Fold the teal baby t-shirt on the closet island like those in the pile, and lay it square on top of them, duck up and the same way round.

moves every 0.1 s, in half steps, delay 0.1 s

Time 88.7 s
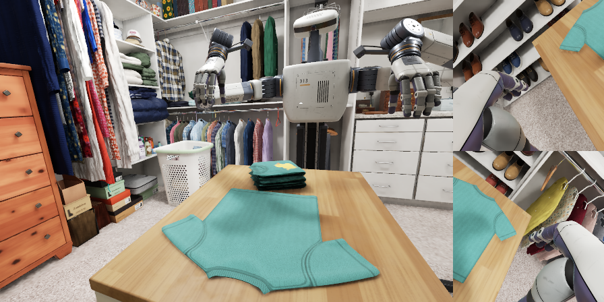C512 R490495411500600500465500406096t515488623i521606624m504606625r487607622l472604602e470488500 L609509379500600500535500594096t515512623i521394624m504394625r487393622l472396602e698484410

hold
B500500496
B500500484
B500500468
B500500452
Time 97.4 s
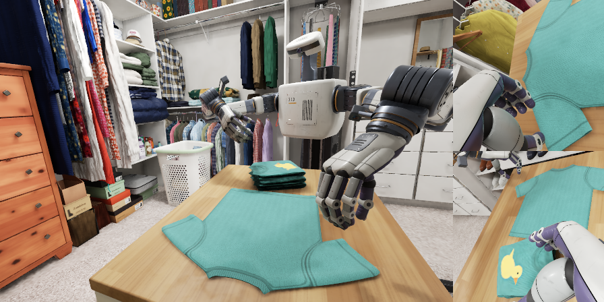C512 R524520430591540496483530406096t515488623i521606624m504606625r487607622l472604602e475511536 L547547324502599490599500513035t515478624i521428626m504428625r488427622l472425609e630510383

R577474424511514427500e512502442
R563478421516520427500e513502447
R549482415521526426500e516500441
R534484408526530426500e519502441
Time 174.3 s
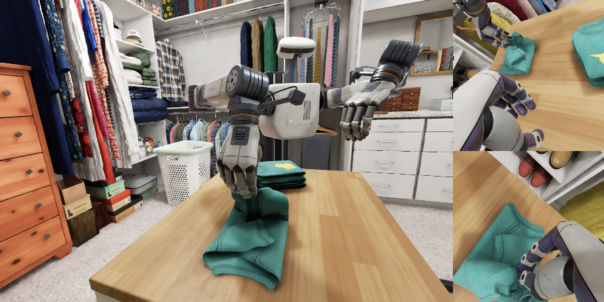C512 R509544345509596527468529410000t515539624i521551626m509552625r488547622l473549610e476493430 L585524382500600500594500533028t515474624i521431626m504431625r488432621l472429609e653489454

R492516471504498499500
R491518473506496497500
R494522476506496497500
R494522479
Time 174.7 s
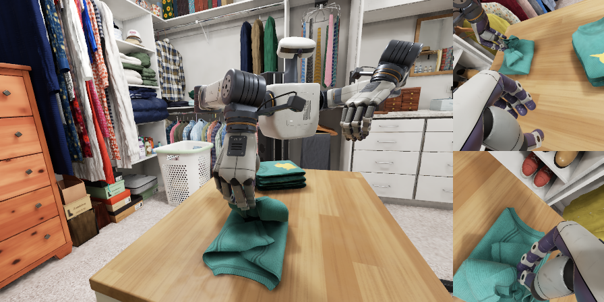C512 R507548340510595531470533410000t515539624i521551626m509552625r488547622l473549610e482494426 L585524382500600500594500533028t515474624i521431626m504431625r488432621l472429609e653489454

R496524482504498499500
R493524484
R496526487504498499500
R496526490
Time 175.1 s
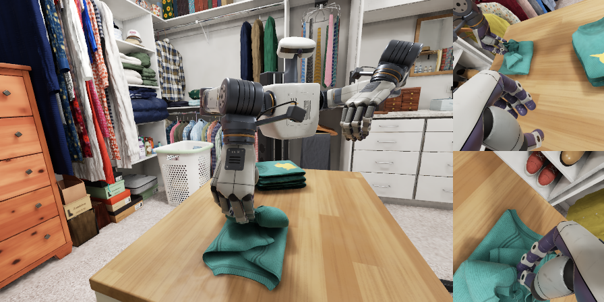C512 R506552336511594534472535411000t515539624i521551626m509552625r488547622l473549610e487496423 L585524382500600500594500533028t515474624i521431626m504431625r488432621l472429609e653489454

R497526491501498499500
R497524494501498499500
R499516499
hold
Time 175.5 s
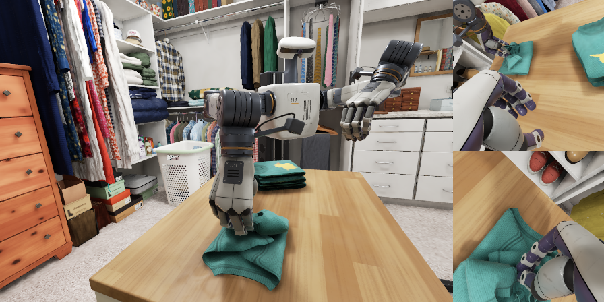C512 R506557335511593536473537411000t515539624i521551626m509552625r488547622l473549610e490499421 L585524382500600500594500533028t515474624i521431626m504431625r488432621l472429609e653489454

R500502500
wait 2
R500498497l499500500
R499496496t504529485i498486493m496494496r499508502l497508502
R499494496t501498499i500513501m497513501r498522503l496523503
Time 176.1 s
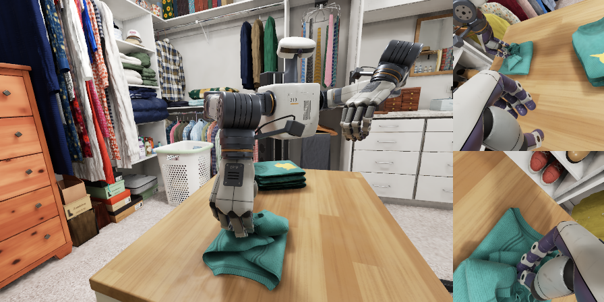C512 R506558335511593535473537411000t515539624i521551626m509552625r488547622l473549610e490499421 L585524382500600500594500533028t515474624i521431626m504431625r488432621l472429609e653489454

R499494496t500472501i500533501m498528501r498538500l499534501
R499494496t502464501i502530500m498531500r500531499l501528499
R497492494i501524498r502517498l502517497
R499482496496498501500t500486499i500511498m499512499r502508498l503509497e496484504
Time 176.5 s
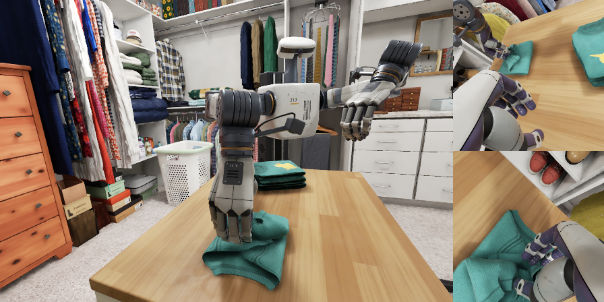C512 R505556334511593535473537411041t515520625i521577627m505575626r486580623l470581612e492499420 L585524382500600500594500533028t515474624i521431626m504431625r488432621l472429609e653489454

R500470497490496504500l502506498
R500460500484494507500i500502500m500503500
R500458503483494505500r500501500l499504499
R500464503486490505500
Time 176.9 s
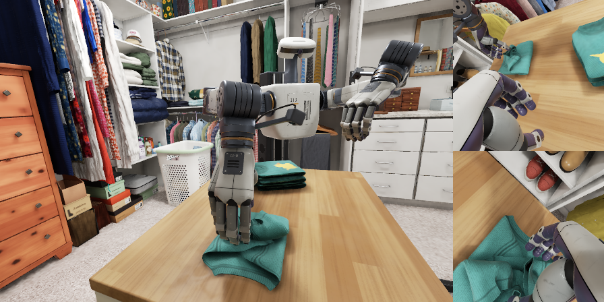C512 R505551333508595530475531408066t515506624i521587625m504587625r488588621l473587610e489496422 L585524382500600500594500533028t515474624i521431626m504431625r488432621l472429609e653489454

R501472501487486504500
R504476504490480507500
R504478507490476507500
R504478510490474507500
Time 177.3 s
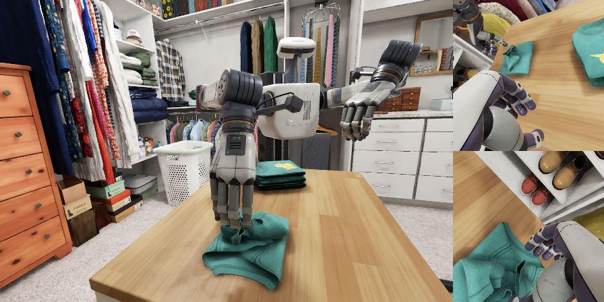C512 R505546333502598522482522404067t515506624i521587625m504587625r488588621l472590609e483494425 L585524382500600500594500533028t515474624i521431626m504431625r488432621l472429609e653489454

R505480511491474505500
R508482514493472507500
R509484516491472508500
R508486517491470508500
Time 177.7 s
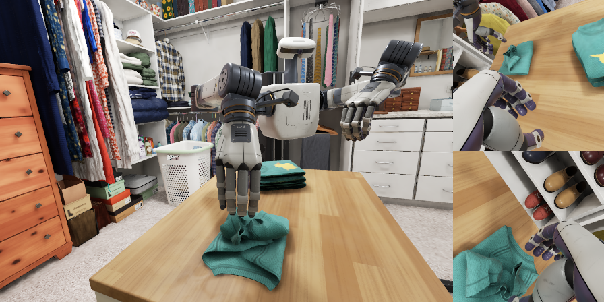C512 R506541335494599515499515401067t515506624i521587625m504587625r488588621l472590609e478493429 L585524382500600500594500533028t515474624i521431626m504431625r488432621l472429609e653489454

R507488519490470507500
R507492519490470507500
R507496519490470507500
R508500517490468507500
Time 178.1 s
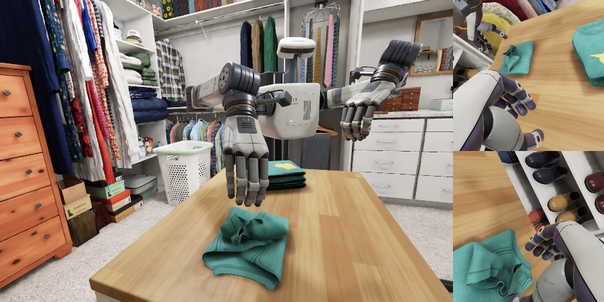C512 R507539338487599507518509402067t515506624i521587625m504587625r488588621l472590609e473494433 L585524382500600500594500533028t515474624i521431626m504431625r488432621l472429609e653489454

R508502517491466505500
R507502516493466507500e480500522
R505500517493468507500
R507500519491468505500
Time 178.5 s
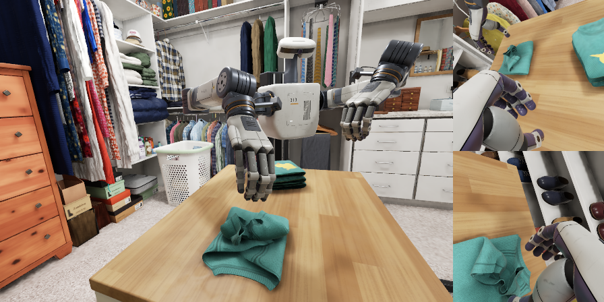C512 R508539341482598497539504408067t515506624i521587625m504587625r488588621l472590609e469495437 L585524382500600500594500533028t515474624i521431626m504431625r488432621l472429609e653489454

R507502519491468505500
R505502517491468505500
R507504516491468505500
R507504516491470505500
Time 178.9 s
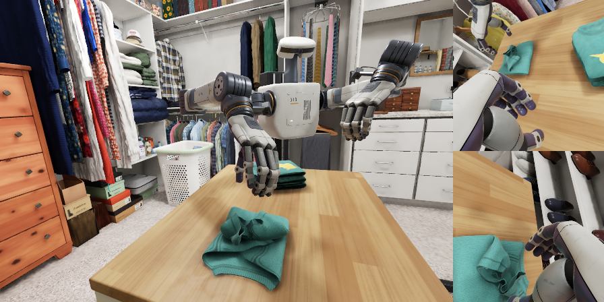C512 R510539345479597486560501420067t515506624i521587625m504587625r488588621l472590609e464496442 L585524382500600500594500533028t515474624i521431626m504431625r488432621l472429609e653489454

R505504517491470505500
R505504517493472504500
R504506516494472505500
R505506514494472505500
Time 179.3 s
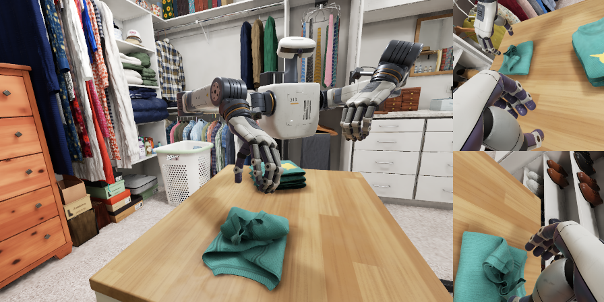C512 R511540348480595476575499434067t515506624i521587625m504587625r488588621l472590609e462497445 L585524382500600500594500533028t515474624i521431626m504431625r488432621l472429609e653489454

R505506514494474505500
R505506514493476504500
R504508513493478504500
R503508511494478503500
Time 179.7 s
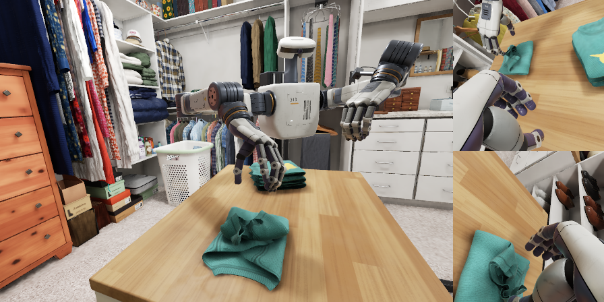C512 R512541350481593468585499448067t515506624i521587625m504587625r488588621l472590609e460498448 L585524382500600500594500533028t515474624i521431626m504431625r488432621l472429609e653489454

R503508511496480504500
R503506511496482504500
R503506509497484503500
R501504504
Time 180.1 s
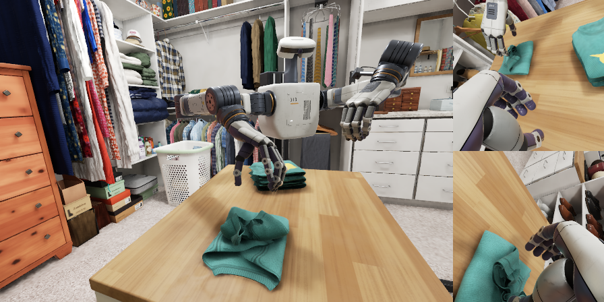C512 R512542352483591463591500458067t515506624i521587625m504587625r488588621l472590609e459499449 L585524382500600500594500533028t515474624i521431626m504431625r488432621l472429609e653489454

R501502501
hold
hold
R499500501499506499500t500507500i500489500m500489500r500489500l500489500
R496500501497512497500
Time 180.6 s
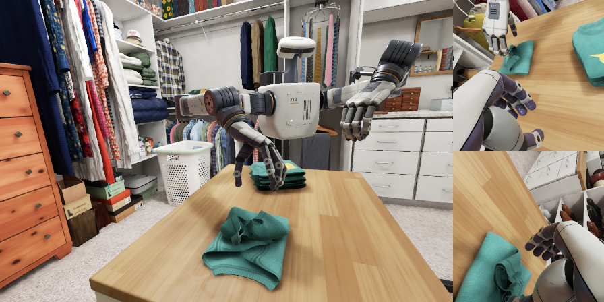C512 R513543352484591462592500462067t515506624i521587625m504587625r488588621l472590609e459499449 L585524382500600500594500533028t515474624i521431626m504431625r488431621l472429609e653489454

R496500501497516494500t500507501i500494500m500495500r500495500
R494500500497518491500t500505501i500497500m500497500r500497500
R494500500497520491500t500504500
R493502501497522491500t500504500
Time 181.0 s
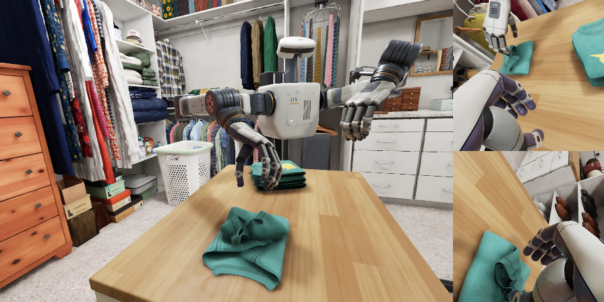C512 R512543352484591462588497453050t515513624i521578625m504579625r488579621l472579609e458499451 L585524382500600500594500533028t515474624i521431626m504431625r488432621l472429609e653489454

R494500500496522493500t500504500i500497500
R494500500497524491500t501513498i500493499m500496499
R493500498496526490500t500501500i500501500m500499500
R492502500496526490500i500502500m500501500
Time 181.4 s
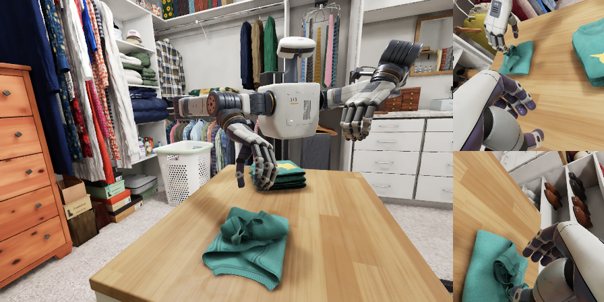C512 R511543352483591463580491441040t515519624i521574625m504576625r488577622l472579609e456500453 L585524382500600500594500533028t515474624i521431626m504431625r488432621l472429609e653489454

R492502500496528490500t499494501
R493502498496528490500m500501500
R493500496496530490500
R493500496495530489500
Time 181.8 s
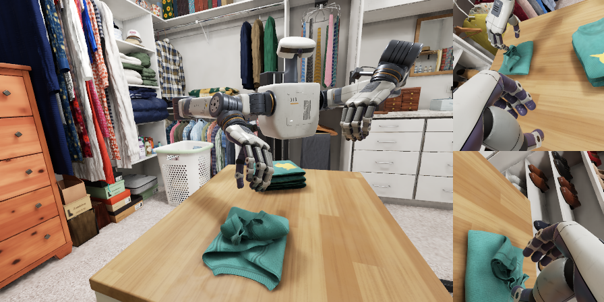C512 R509543352482591464567484427043t515518624i521576625m504577625r488577622l472579609e455500455 L585524382500600500594500533028t515474624i521431626m504431625r488432621l472429609e653489454

R490500495496532487500
R492502497496532487500
R490502495496532487500
R492504494495532489500
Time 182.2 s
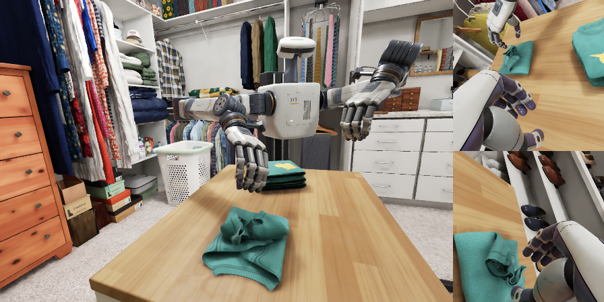C512 R507543351482592465546476414043t515518625i521576625m504576625r488577622l472579609e455501455 L585524382500600500594500533028t515474624i521431626m504431625r488432621l472429609e653489454

R492502494495532489500
R493502496496532490500
R492502494497534489500
R493504493496534487500
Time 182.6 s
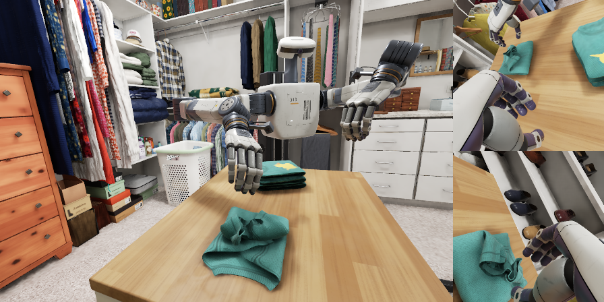C512 R506544351482592466528471408043t515518625i521576625m504576625r488577622l472579609e456501454 L585524382500600500594500533028t515474624i521431626m504431625r488432621l472429609e653489454

R493504493496532487500
R493506493495532489500e510494485 Le500502500
R493504493496532490500
R493504493496530490500
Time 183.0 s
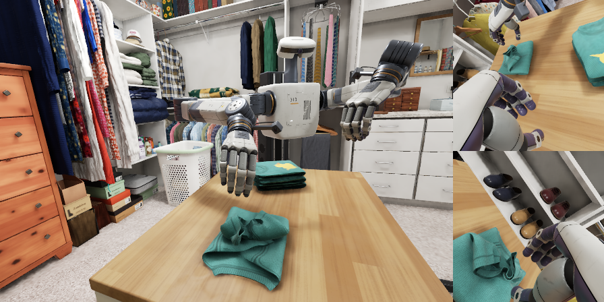C512 R504545349483593468501467406043t515518625i521576625m504576625r488577622l472579609e458500451 L585524382500600500594500533028t515474624i521431626m504431625r488432621l472429609e653489454

R493506493496530490500
R493506493496530490500
R493504493496528490500
R493504493496528490500
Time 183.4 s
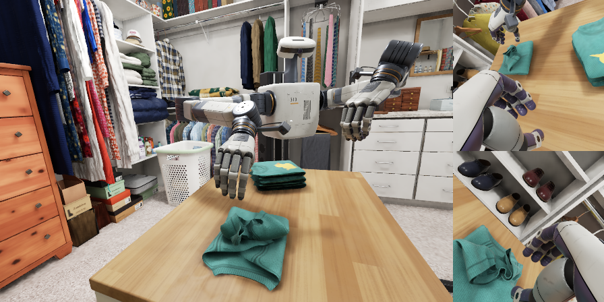C512 R503545348483593468482465408043t515518625i521576625m504576625r488577622l472579609e460500448 L585524382500600500594500533028t515474624i521431626m504431625r488432621l472429609e653489454

R496508493493526493500
R497514494492524497500
R497522494490524498500
R497526494489522500500
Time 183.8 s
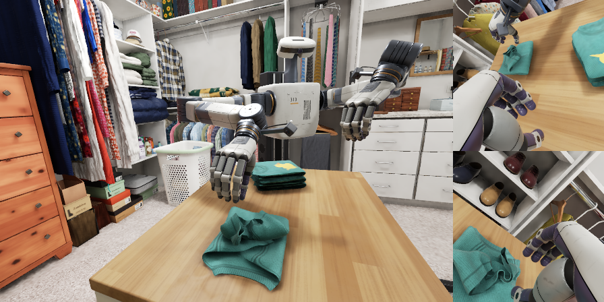C512 R502547347482593468465463414043t515518625i521576625m504576625r488577622l472579609e462501444 L585524382500600500594500533028t515474624i521431626m504431625r488431621l472429609e653489454

R496530493490520498500
R495530491492516500500
R492530488496510501500
R490528487
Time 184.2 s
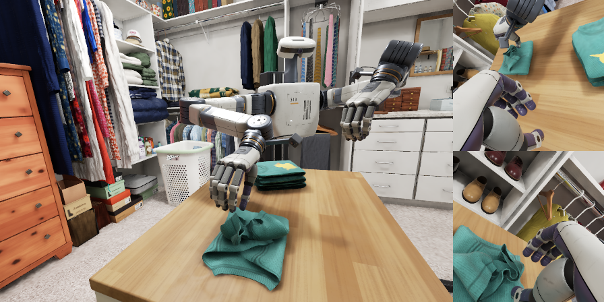C512 R501552345478591464453458422043t515518625i521576625m504576625r488577622l472579609e465503441 L585524382500600500594500533028t515474624i521431626m504431625r488432621l472429609e653489454

R493518490500502500500
hold
hold
R500500500
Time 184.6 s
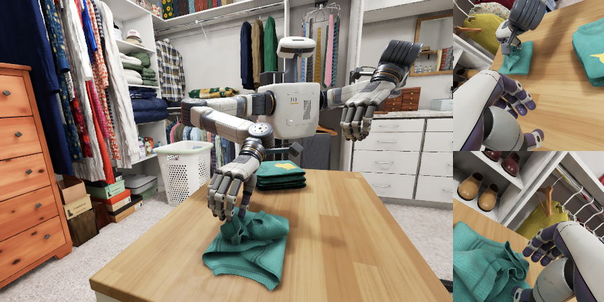C512 R500556343477590464451457424043t515518625i521576625m504576625r488577622l472579609e467504439 L585524382500600500594500533028t515474624i521431626m504431625r488432621l472429609e653489454

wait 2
Rt500505500i500496500m500495500r500495500l500495500
R500502500
Rt500505500i500496500m500495500r500495500l500495500
R499502499t500505500i500496500m500495500r500495500l500495500
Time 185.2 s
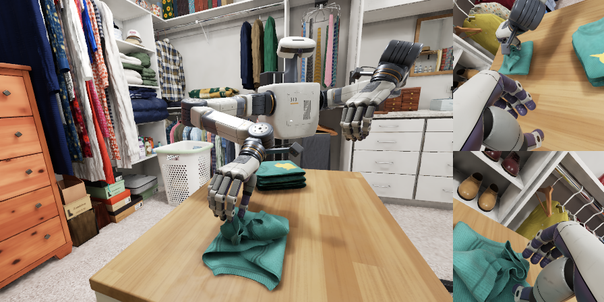C512 R500556343477590464451457424036t515522625i521572625m504572625r488573622l472574609e467504439 L585524382500600500594500533028t515474624i521431626m504431625r488432621l472429609e653489454

R497502500t500504500i500496500m500495500r500495500l500495500
Rt500504500i500496500m500495500r500495500l500495500
R499504501t500505500i500496500m500495500r500495500l500495500
R499504499t500505500i500496500m500495500r500495500l500495500
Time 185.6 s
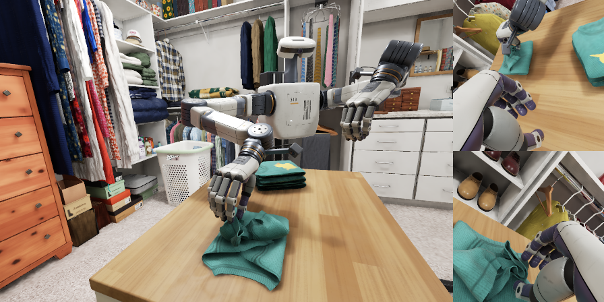C512 R499557343477590464451457424026t515526625i521568625m504566625r488567622l472569609e467505439 L585524382500600500594500533028t515474624i521431626m504431625r488432621l472429609e653489454

Rt500505500i500496500m500495500r500495500l500495500
R499502499t500505500i500496500m500495500r500495500l500495500
Rt500505500i500496500m500495500r500495500l500495500
R500502500t500505500i500496500m500495500r500495500l500495500
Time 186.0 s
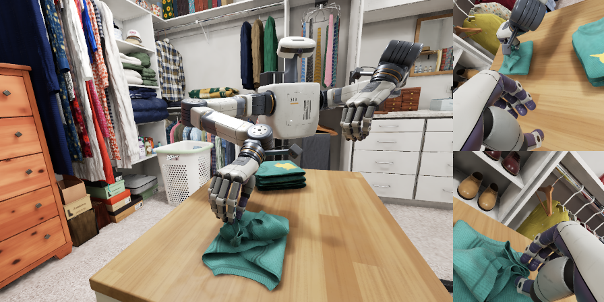C512 R499557343477590464451457424015t515532625i521563625m504560625r488561622l472562609e467505439 L585524382500600500594500533028t515474624i521431626m504431625r488432621l472429609e653489454

R499502499t500505500i500496500m500495500r500495500l500495500
R499504499t500505500i500496500m500495500r500495500l500495500e500496500
Rt500505500i500496500m500495500r500495500l500495500e500490497
Rt500506500i500495500m500495500r500495500l500495500
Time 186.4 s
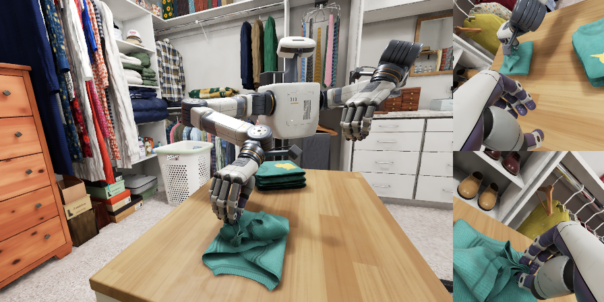C512 R499558343477590464451457424004t515537625i521559625m504554625r488555622l472556609e467505439 L585523382500600500594500533028t515474624i521431626m504431625r488432621l472429609e653489454

R500498500t500506500i500495500m500495500r500495500l500495500
Rt500508499i500494500m500494500r500495500l500495500
Ri500493499r500496500
Rt499504499i500492499
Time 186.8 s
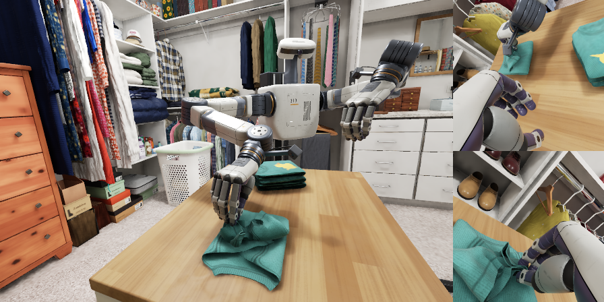C512 R499558343477590464451457424000t516539626i521556627m504550627r488549622l472550609e467503439 L585523382500600500594500533028t515474624i521431626m504431625r488432621l472429609e653489454

Rt500512496i499492497m501495497
Rt503529488i498483493m501493496
Rt506544476i497475488m501489493
Rt507547471i497471485m501489493
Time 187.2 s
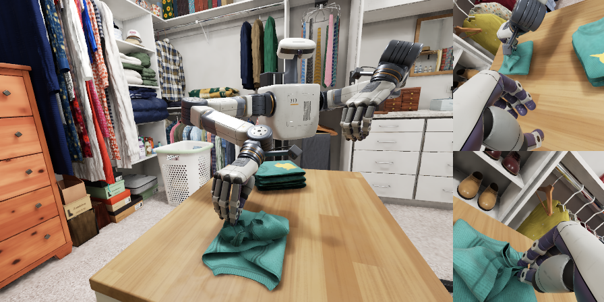C512 R499558343477590464451457424000t515542625i522556627m504545624r488547622l472549609e467503439 L585524382500600500594500533028t515474624i521431626m504431625r488432621l472429609e653489454

R499494496503498497500
R496490493506498497500
R493484490507498496500
R495486489509496495500
